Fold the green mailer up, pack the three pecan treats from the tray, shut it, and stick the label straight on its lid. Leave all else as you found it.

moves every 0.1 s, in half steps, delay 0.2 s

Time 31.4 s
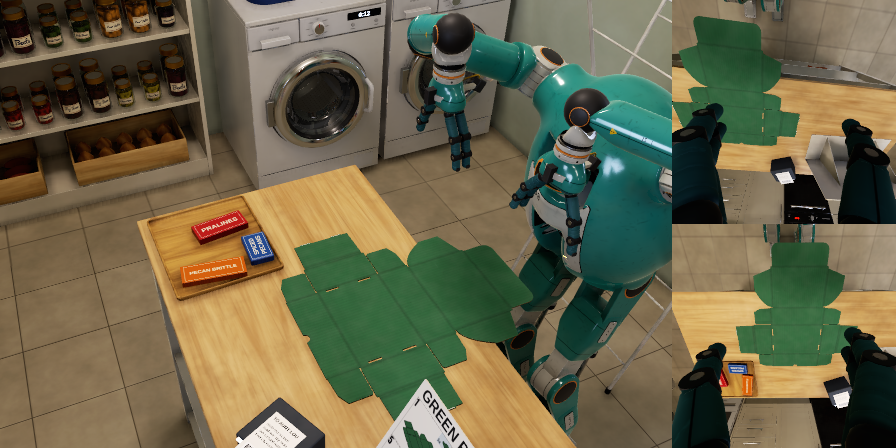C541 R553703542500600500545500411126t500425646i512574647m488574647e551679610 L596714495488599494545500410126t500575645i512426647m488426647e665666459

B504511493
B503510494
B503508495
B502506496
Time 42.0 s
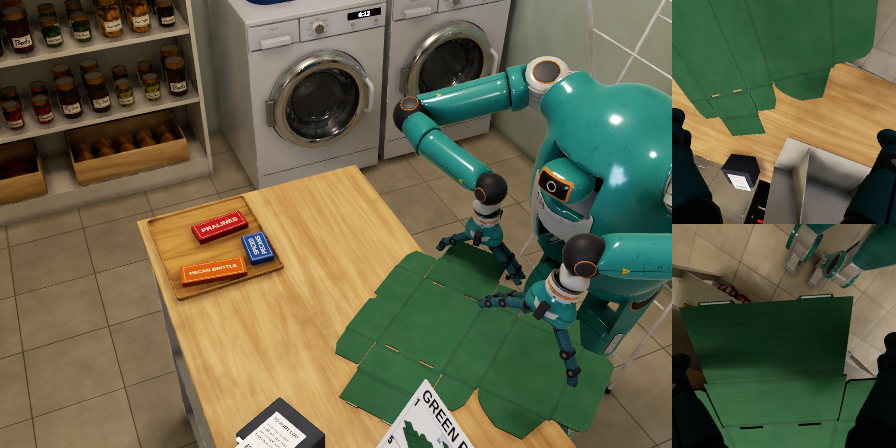C541 R587801555502600499585498447126t500398626i512603628m488603628e546735620 L587750455476597505561519423126t500602626i512398629m488398629e671681441

hold
hold
L500500500500500500500
hold
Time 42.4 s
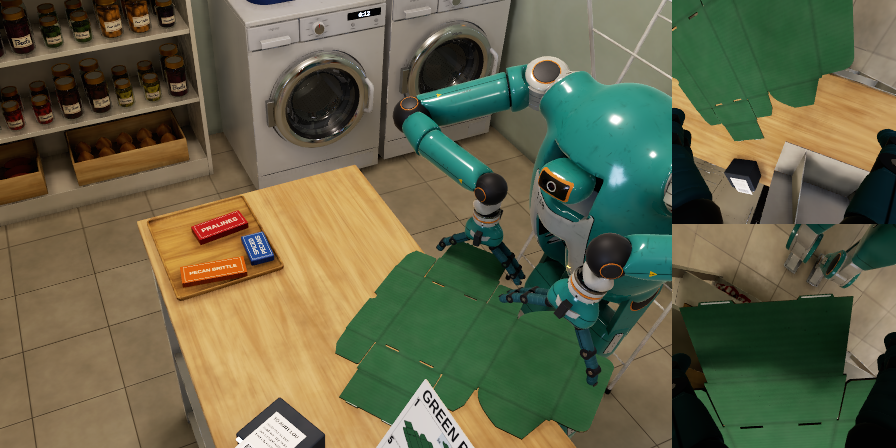C541 R587801555502600499585498447126t500398626i512603628m488603628e546735620 L593748455477597509559521422126t500602626i512398629m488398629e680682440

R498498501502500499500t500504504i500495503m500495503
R489488509511500496500t500508508i500491506m500491506
R481478515521500493500t500503503i500498502m500498502
R485488511524500486500t500503503i500497502m500497502
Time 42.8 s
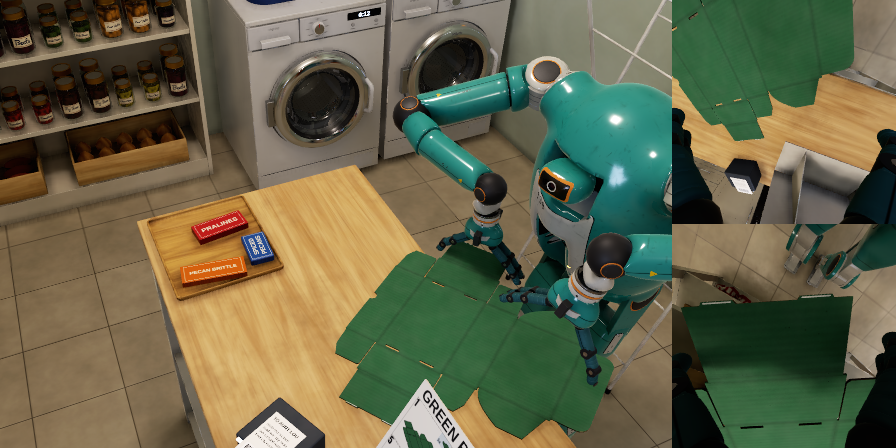C541 R586800556502600500585498447126t500400628i512599630m488599630e546735620 L593748455477597509559521422126t500602626i512398629m488398629e680682440

R494504501522500485500t500510507i500490506m500490506
R499506498514500492500t500514510
R500502500505500497500t500514509i500490506m500490506
Rt500511508i500488508m500488508 L500500500
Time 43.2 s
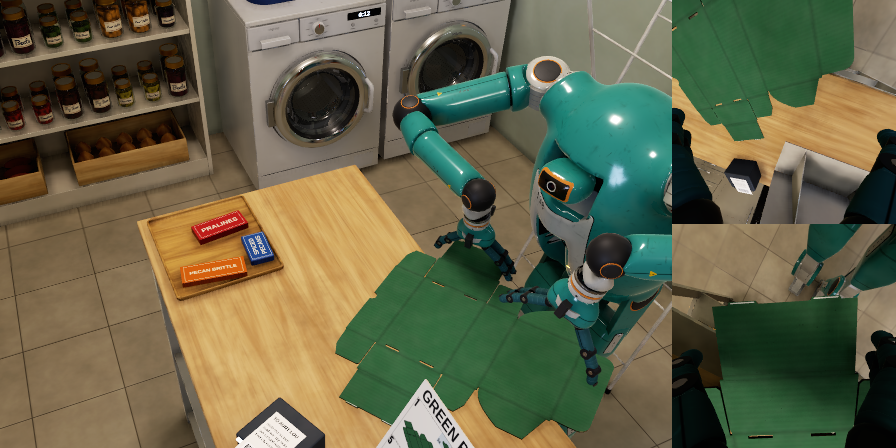C541 R584798558511598516585500447126t500408635i512591636m488591636e546732617 L593748455477597509559521422126t500602626i512398629m488398629e680682440

Rt500510506i500488508m500488508
Rt500510504i500488506m500496503
Rt500500499i500496501m500499500
Rt500506502i500495502m500492503
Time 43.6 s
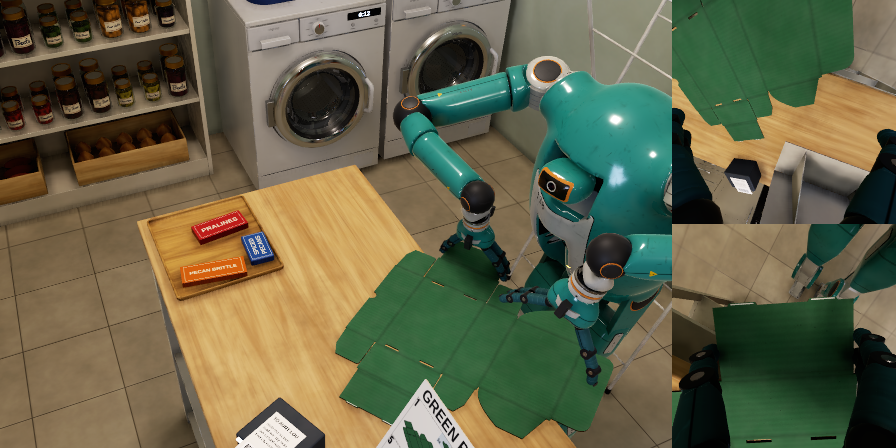C541 R584798558511598517585500447126t500421643i512580644m488582643e546732616 L593748455477597509559521422126t500602626i512398629m488398629e680682440

Rt500513505i500490504m500486506
Rt500518507i500487505m500484506
hold
R500492500t500518506
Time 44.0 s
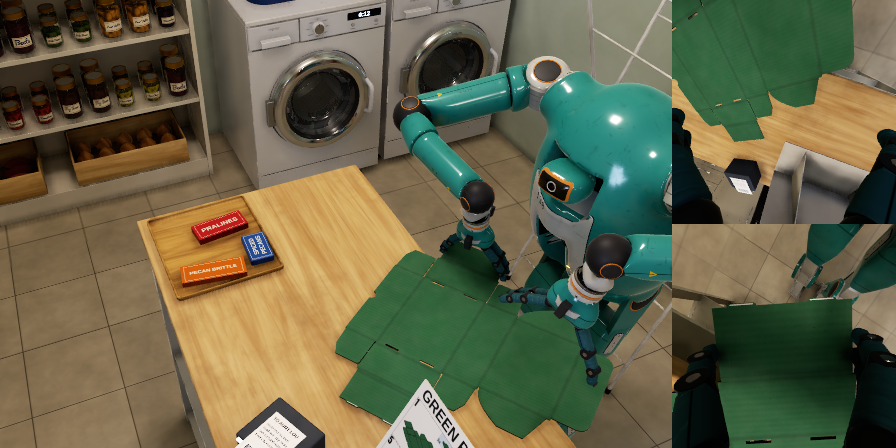C541 R584798558511598517585499447126t500421643i512578644m488581643e546732616 L593748455477597509559521422126t500602626i512398629m488398629e680682440

R500482500
R500476500
R500478500
R500486500
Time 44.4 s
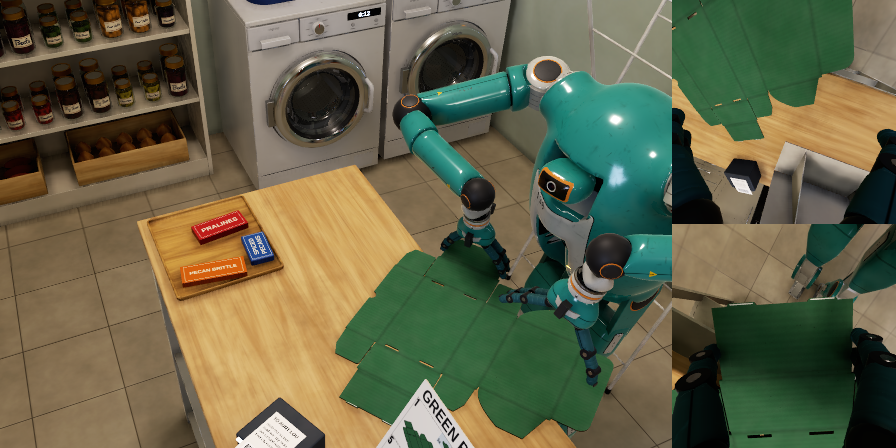C541 R584796558511598517585500447126t500422643i512578644m488580643e546731616 L593748455477597509559521422126t500602626i512398629m488398629e680682440

hold
hold
hold
R507500500500506500500 L503498498t500492507i500510505m500510505
R513500502500516500500 L508496493t500488510i500513508m500513508
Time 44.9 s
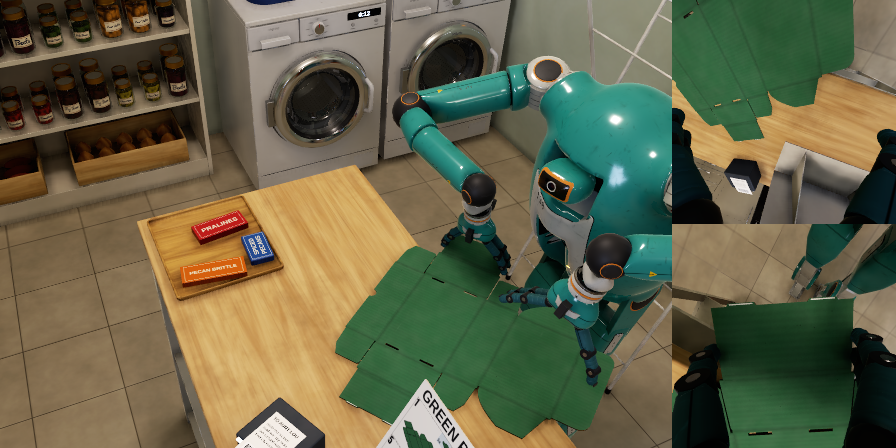C541 R584793558511598517585500447126t500422643i512578644m488580643e545730616 L593748455477597509559521422126t500602626i512398629m488398629e680682440

R519500505500524500500 L511496491503500501500t500488510i500513509m500512508
R524500505500530500500 L515494489t500487510i500512509m500512508
R522500501500534500500 L516494488501500502500t500487509i500512509m500513509
R520500498500534500500 L516494488t500486508i500513508m500513508
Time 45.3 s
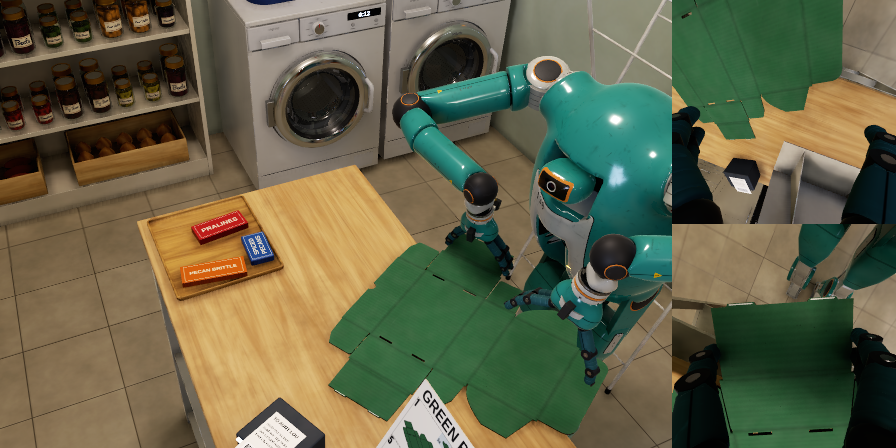C541 R586793558513598516579500438126t500422643i512578644m488580643e546731616 L595747453477597510559522422126t500592635i512410636m488409636e682683440

R519500493500534500500 L515494489501502502500t500495502i500505502m500503502
R520500486500534500500 L515492489t500491504i500508503m500507503
R522500474500532500500 L516492488501500502500t500499500i500503501m500504502
R524500461500532500500 L516494488503500501500t500500501
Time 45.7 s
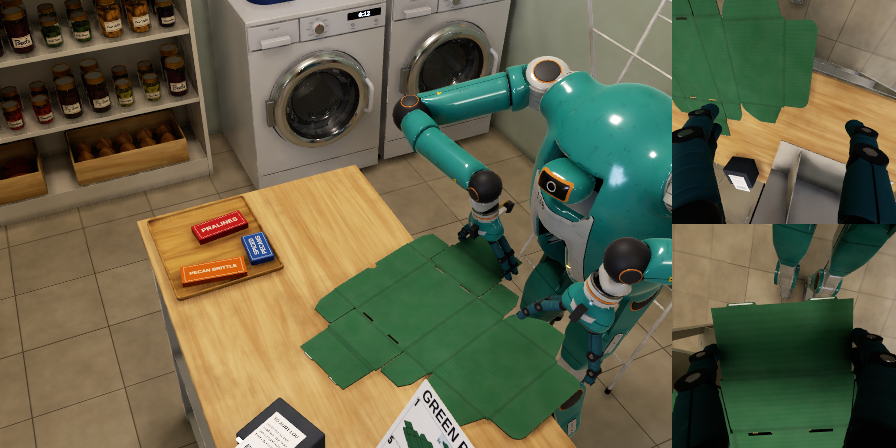C541 R591793558517598513560500420126t500422643i512578644m488580643e546733617 L598746451476596511558523422126t500577644i512423645m488422645e687684440

R522498455500534500500 L516494488503500501500t500502499i500502501
R519500452498534501500 L515494487501500502500t500493503i500507503m500507503
R517500449498534501500 L516494488501500502500t500499501i500499500m500501500
R514500448500532500500 L515494489i500498499
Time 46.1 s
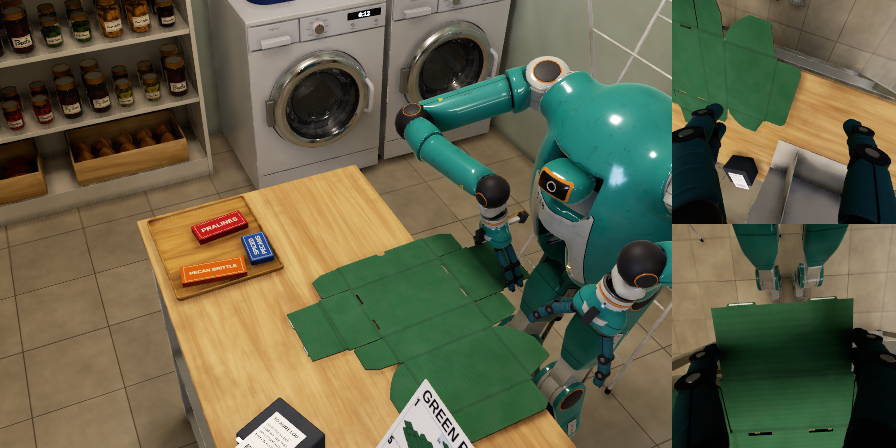C541 R596793550520598508538500408126t500422643i512578644m488580643e547735611 L602744448475596512558525422126t500576645i512426646m488426646e691686441

R511500443500532500500 L515494489501500502500m500497499
R510500437500534500500 L515494489
R509498435498534501500 L516492488503502501500
R505498433498534501500 L516492488
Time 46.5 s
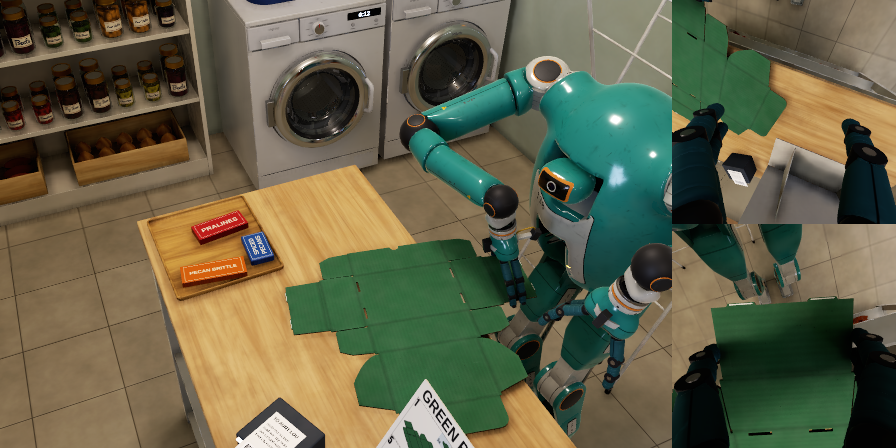C541 R600793538521598503514500401126t500422643i512578644m488580643e550737602 L605743446474596513557526422126t500575646i512427647m488427647e695687441

R499500434498532501500 L516494488502500503500
R495500436500532500500e516494459 L516494488
R493500435500534500500 L516494488
R488500435498534501500t500519506i500489504m500487505 L515494489503500501500
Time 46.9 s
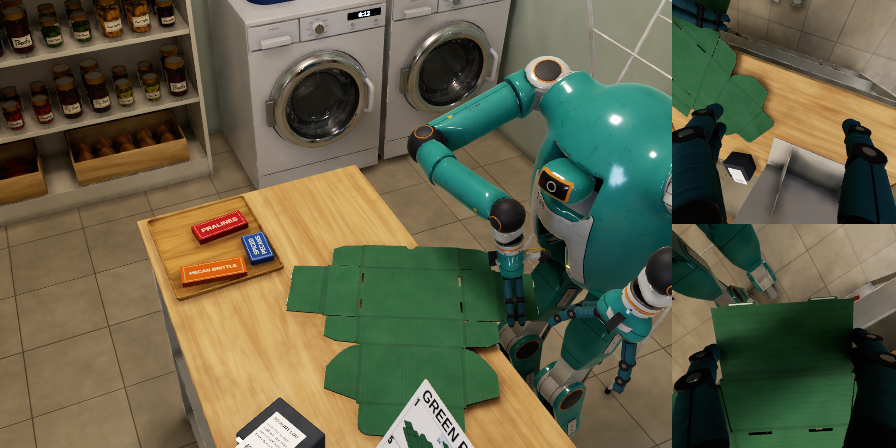C541 R601793524521598498488500401126t500422643i512578644m488580643e554738592 L609741443472595514556528422126t500576646i512426646m488426647e699689442

R483500438498532501500 L511496491
R480500440498532501500 L508496493
R475500441498534501500 L505498497
R472498443500534500500
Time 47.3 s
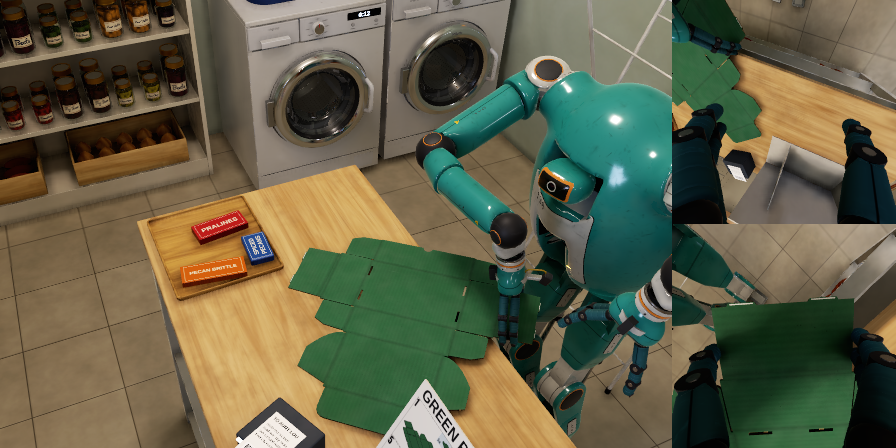C541 R598793509519598493464500407126t500422644i512579644m488581643e558737583 L612740441471595516556530423126t500576646i512426646m488426647e702690443

R470498444500534500500
R466500446498534501500
R460500451498532501500
R455498454498534501500
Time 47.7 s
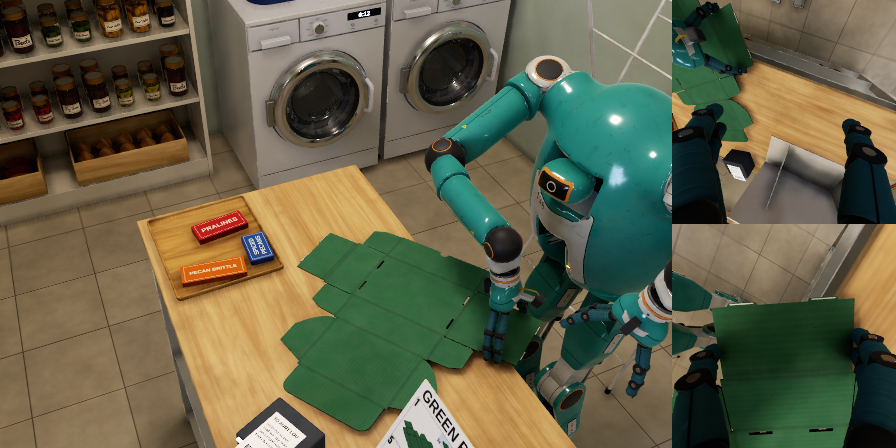C541 R592793496517598488441501419126t500422644i512579644m488581643e562736576 L613740441471595516556530423126t500576646i512426646m488426647e703690443

R453500458498534501500
R452500461500532500500
R449500463500534500500
R449500467499534503500
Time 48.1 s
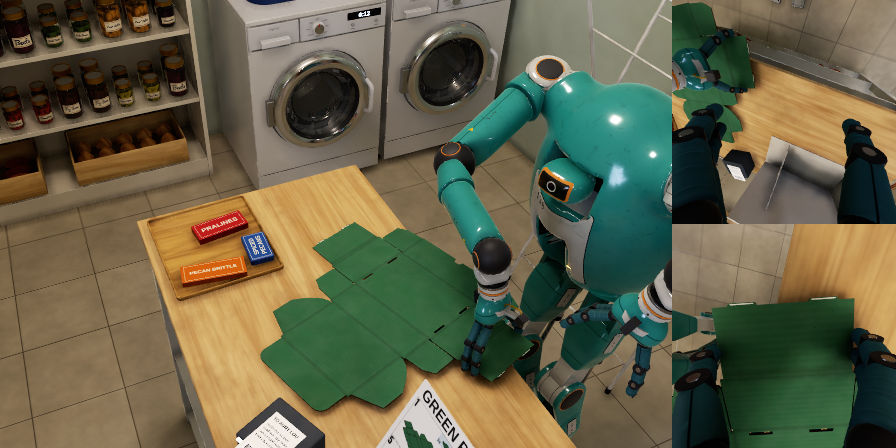C541 R583793486514598484423500436126t500422644i512579644m488581643e567735570 L613740441472595515556530423126t500576646i512426646m488426647e703690443

R457500477499526503500
R469500483500518500500
R483504491500510500500
R495510496t500513505i500491504m500489505
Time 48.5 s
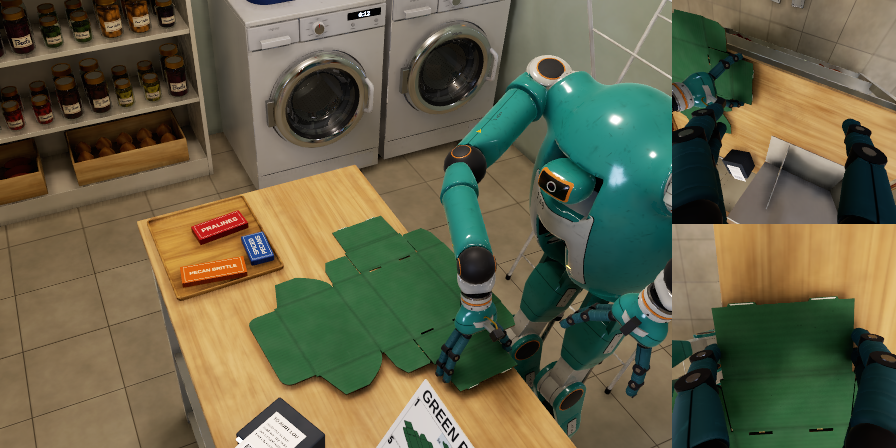C541 R572793478509598481410500456126t500422644i512579644m488581643e571733564 L613740441472595515556530423126t500576646i512426646m488426647e703690443

R500508500t500504502i500497502m500496502
Rt500499500i500501500m500501500
Rt500498499i500502499m500502499
Rt500497498i500503498m500503498
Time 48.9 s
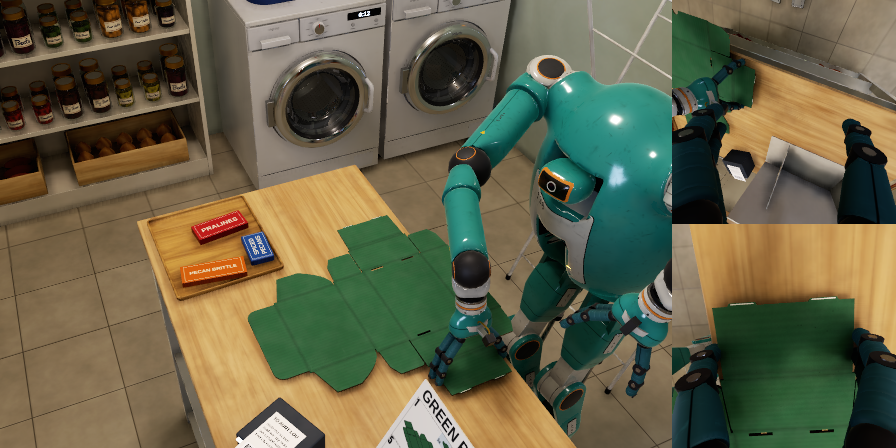C541 R570795477509598481408500460126t500422644i512580644m488582643e573733563 L613740441472595516556530423126t500576646i512426646m488426647e703690443

Rt500496497i500504497m500504497
Rt500487491i500511492m500511492
Rt500488491i500510492m500508493
hold
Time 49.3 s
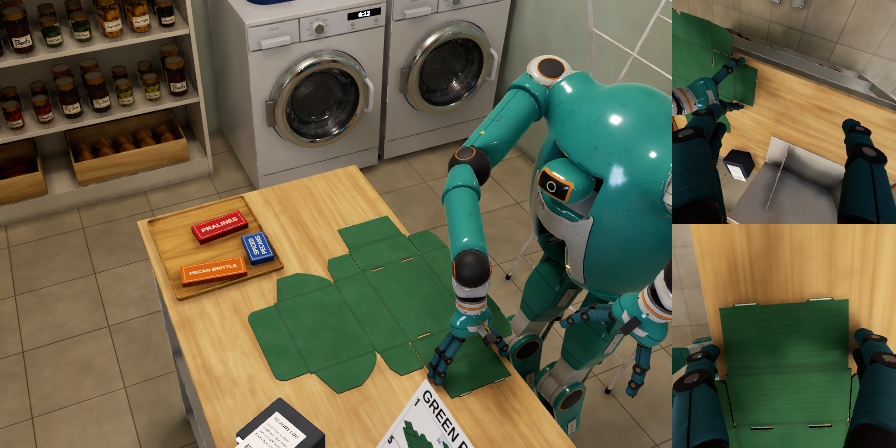C541 R570795477509598481408500460126t500418642i512583642m488585641e573733563 L613740441471595516556530423126t500576646i512426646m488426647e703690443

Rt500496497m500502498
hold
hold
R500482500
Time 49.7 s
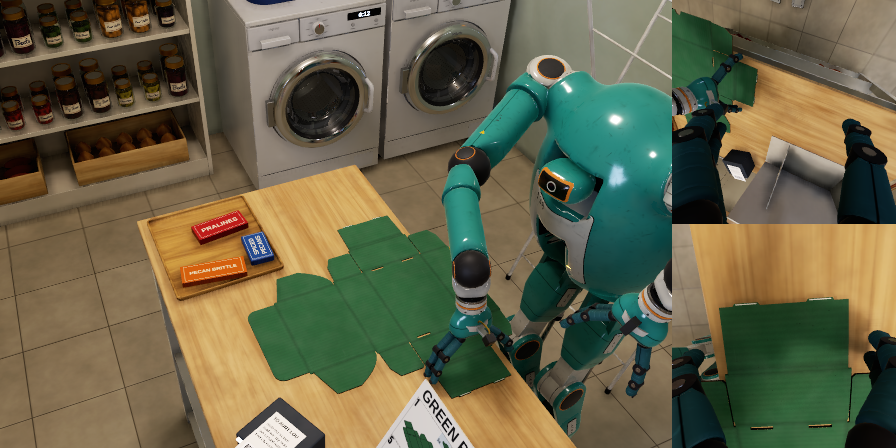C541 R570795477509598481408500460126t500406633i512592634m488593634e573733563 L613740441472595516556530423126t500576646i512426646m488426647e703690443

R500462500t500504503i500496503m500495503
R500450500t500510508i500495504m500495504e488468503
R502448503500496500500t500509507i500491507m500491507
R498450517502478503500t500513508i500488508m500488508
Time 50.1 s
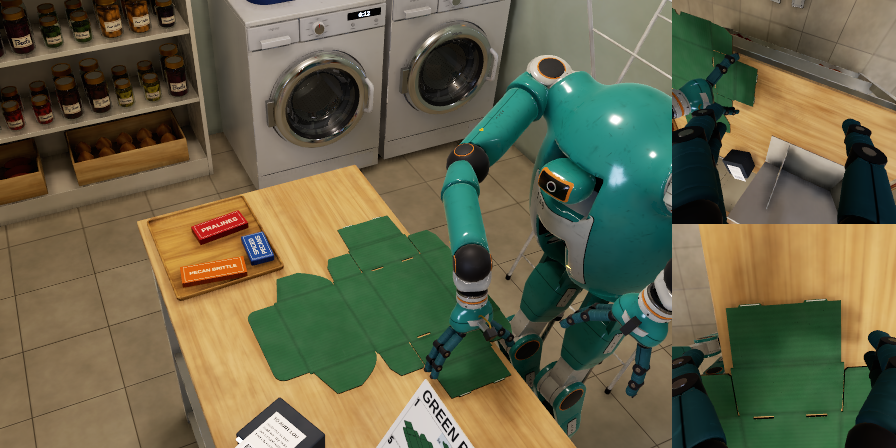C541 R570789477508598481408500460126t500408634i512591636m488591635e572731563 L613740441471595516556530423126t500576646i512426646m488426647e703690443

R500456532502458508500t500510506i500488508m500487508
R499470547504444511500t500505503i500494504m500494504
R500482556505432513500t500502501i500495503m500495503
R499490558505430513500t500502501i500496502m500496502
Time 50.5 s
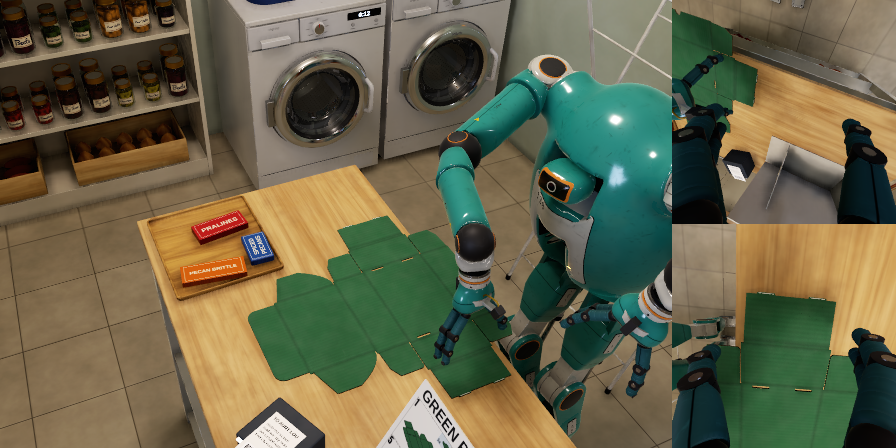C541 R570779482508598484419496441126t500421643i512579644m488579644e567725566 L613740441471595516556530423126t500576646i512426646m488426647e703690443

R499490558506430515500e470486536 L496500500t500495500i500505500m500504500
R501490557508430514500t500499500m500498501e473482534 L476506507503502505500t500488500i500513500m500512500
R500488556507430512500t500505502i500494502m500494502e476484535 L451514515505504509500i500512500
R500490556507430512500t500502501i500499500m500499500e475488537 L422522522507504512500t500491499i500512500m500510499
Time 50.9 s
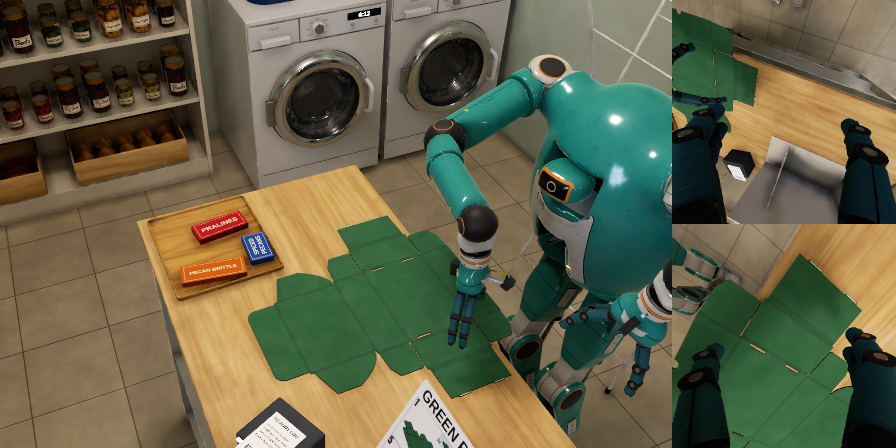C541 R570777495503600491462493408126t500423645i512575646m488575646e560723574 L611740441471594516556530423126t500572646i512430647m488429647e703690443

R499488558505430513500i500501500e476486539 L399526526510504517500t500493500i500512500m500511500
R500492560505432513500e474486543 L390532529511506519500t500494500i500512500m500511500
R505494564505438513500 L388530530510506522500t500494500i500505500m500510500
R517508578504460511500m500501500 L391532531512504521500t500493500i500504500m500504500e413494493
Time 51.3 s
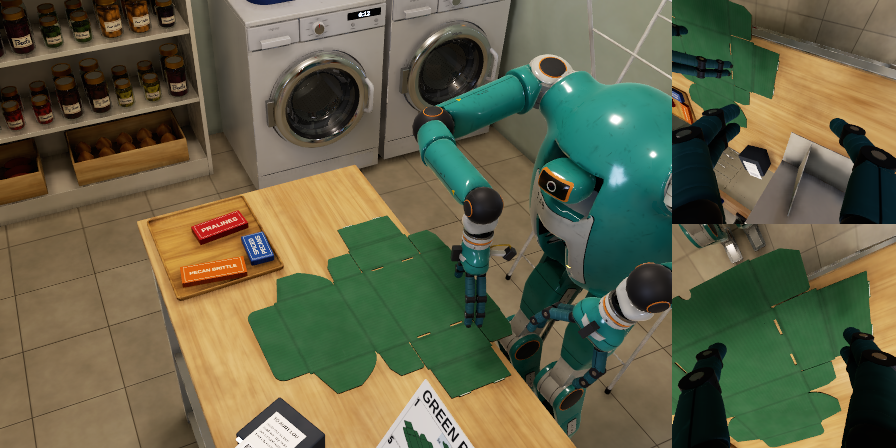C541 R569774508496600494515495401126t500425646i512574647m488573646e554720583 L593745446462590523549541423098t500560646i512446647m488444647e691686440

R527518591501482509500 L391528531512504521500t500492500m500503500e413502497
R533528601498494508500 L392534532510506522500t500499500i500505500m500504500e413518497
R534530600498498508500 L395544537513508523500t500488500i500514499m500515499e414530499
R529522583497500506500 L399552542514508524500t500497500i500499500m500501500e420552497
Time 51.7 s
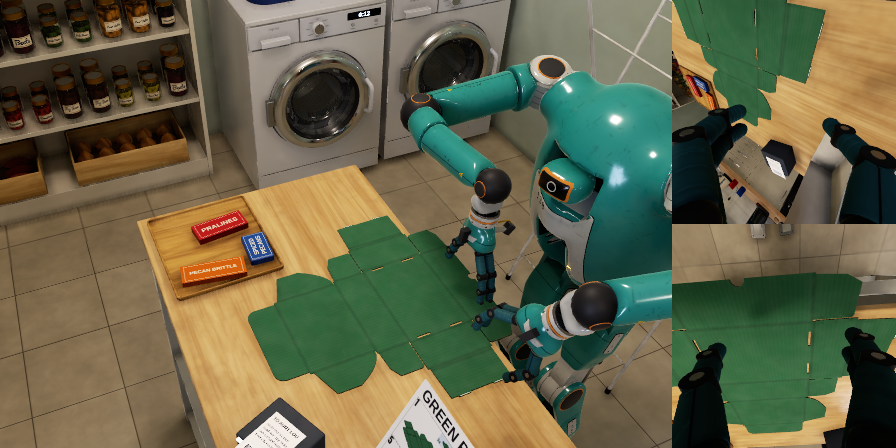C541 R573777526489599494540499408126t500425646i512574647m488574646e548719596 L568751453451581532539554425083t500552646i512451647m488451647e672685439

R521516557 L411556542513508523500t500487499i500506500m500507500e434582494
R511508528501502502500 L429548534511508519500t500503499i500493500m500493500e453588495
L449536524508506514500e468574497
R500502500 L473520513505502509500
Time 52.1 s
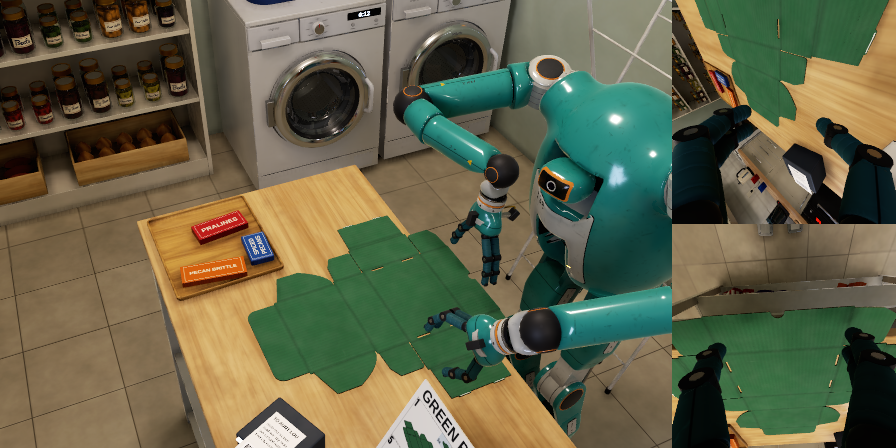C541 R579781543485598491541498409126t500425646i512574647m488574646e545722609 L547762462442569543525566429068t500543646i512458647m488458647e654697438

R500500500 Li500498500
hold
hold
hold
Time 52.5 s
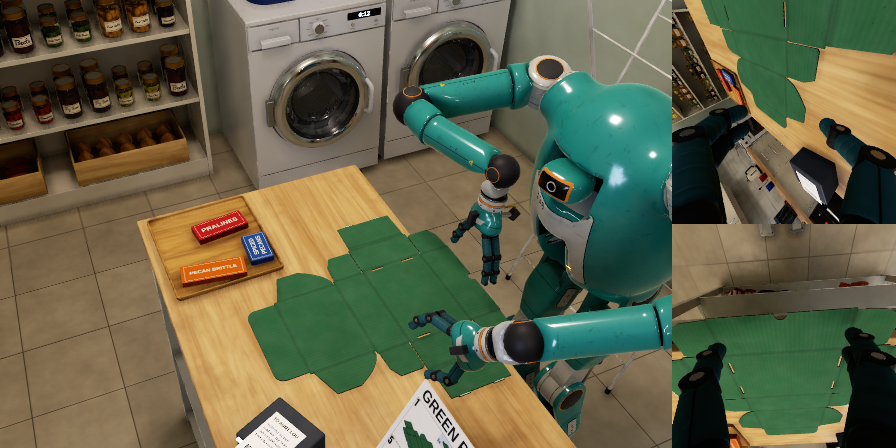C541 R579781543484598492540499408126t500425646i512574647m488574646e545722610 L542765465439564546520569430079t500549645i512452646m488452646e650707438

hold
R495532503500498500500 L494508497497504506500
R491560505 L485518495495510515500
R493560504 L474530492491514521500e491562501
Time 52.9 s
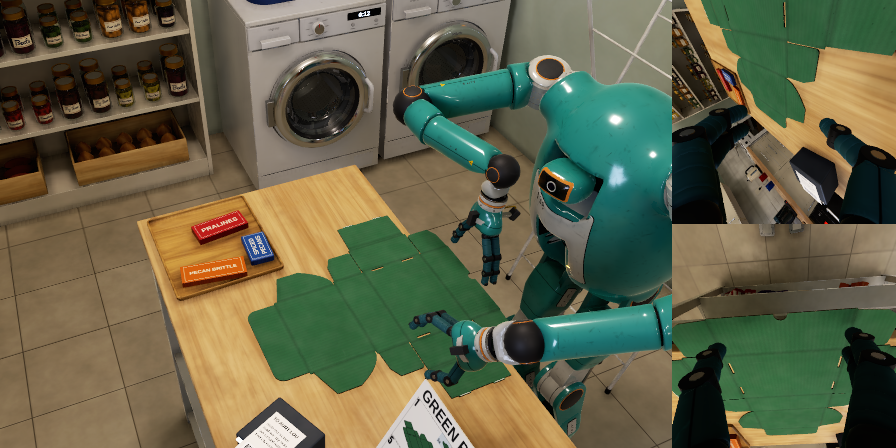C541 R578784543484598492541499409126t500425646i512574647m488574646e545724610 L542766464438564546518569429079t500549645i512452646m488452646e650708438

R498542501 L468534488490518527500
R500530500 L465540488489518529500
R500524500 L465538488489518529500e479580516
R500520500 L473530490491514524500e482568517
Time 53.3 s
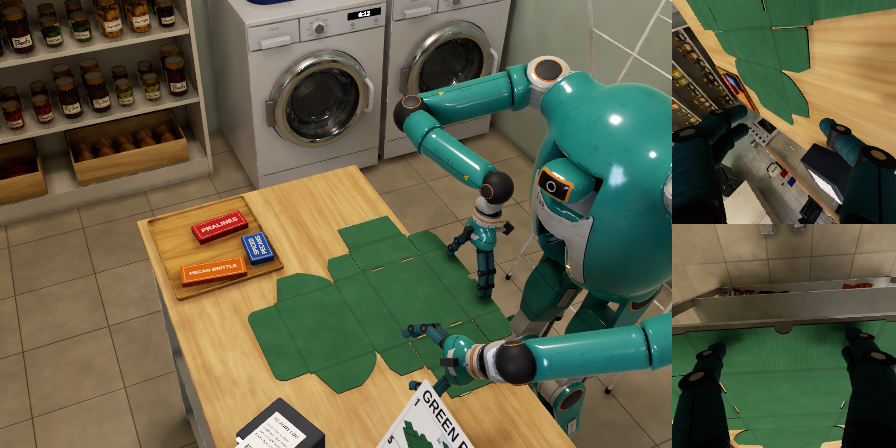C541 R578794544485598492541499409126t500425646i512574647m488574646e546729611 L536772463435557550499565424079t500549645i512452646m488452646e647719438

R500520500 L483524494494510517500e488550516
R500514500 L489510497496506509500
L497508499
hold
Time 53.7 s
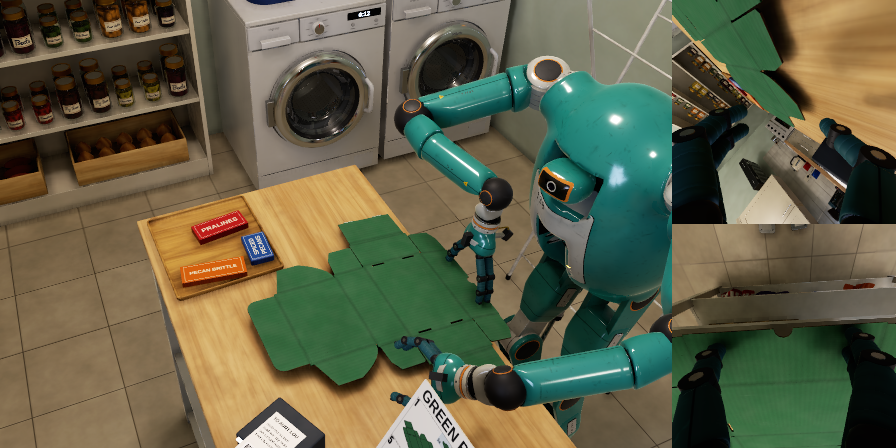C541 R578798543484598492541499409126t500425645i512574647m488574646e546732611 L531778461432549554481559422079t500549645i512452646m488452646e643734442

hold
hold
Rm500499501 L488512507
L476526518
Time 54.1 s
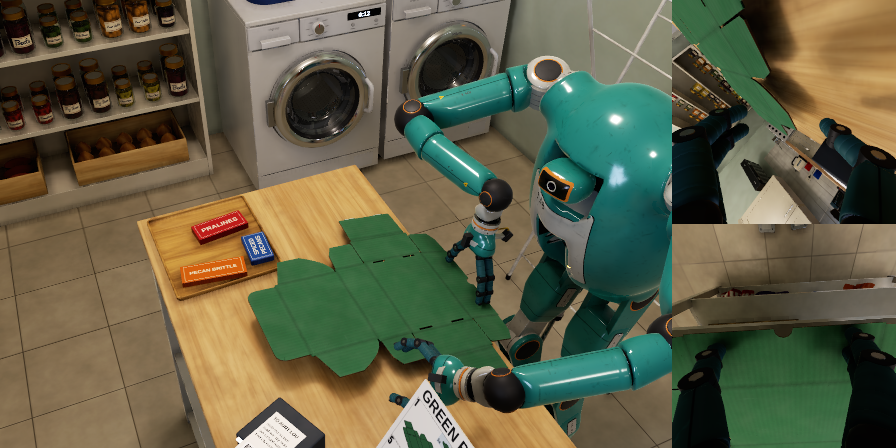C541 R578798543484598492541499409126t500425645i512574647m488575646e546732611 L531779461432549554481559421079t500549645i512452646m488452646e643734442

L465530539
L457528554
L456518567
L458506571e461500525
